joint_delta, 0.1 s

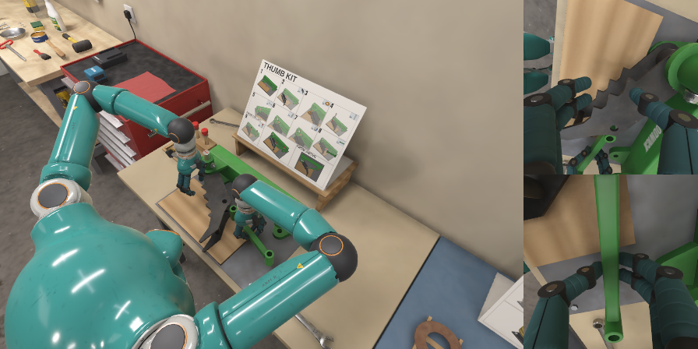R joints 104 45 -87 112 95 -78 98, 389 -53 58, 1 -3 -100, 98 -19 1, 13, tips 0 -15 145, 12 15 146, -12 14 147. L joints 106 73 -83 125 -76 82 88, 368 182 132, 0 1 -100, 97 25 0, 45, tips 0 32 145, 12 -31 147, -12 -31 147. Torso joints 473. Base. Camera 60 -404 900, 48 44 -75, 68 -73 0

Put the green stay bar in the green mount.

R503498501500501497500488t500525487i500480491m500477489 L500500500500500500500501t500500500i500500500m500500500 B500500500
